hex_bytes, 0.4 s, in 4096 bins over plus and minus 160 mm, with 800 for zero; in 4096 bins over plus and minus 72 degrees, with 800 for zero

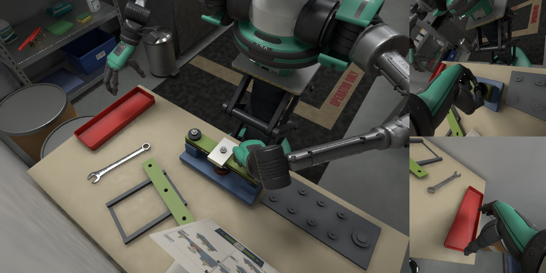R -277 587 669, 1 100 -1, -74 1 -67, 96, tips 15 -12 123, 21 106 124, 4 106 125, -13 107 122, -28 104 102. L 110 587 326, 2 100 -1, 13 -2 -99, 4, tips 17 -33 106, 18 -59 108, 7 -44 71, -10 -40 64, -21 -40 58. Base. Camera 1542, -2 80 60, 100 3 0

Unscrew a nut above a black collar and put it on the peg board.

8008008008008008000008008008008008008008008008008008008008008008008078207FB8028132A1FFF8027F18058008008008017FF7D18028027D18047FF7DA800800800
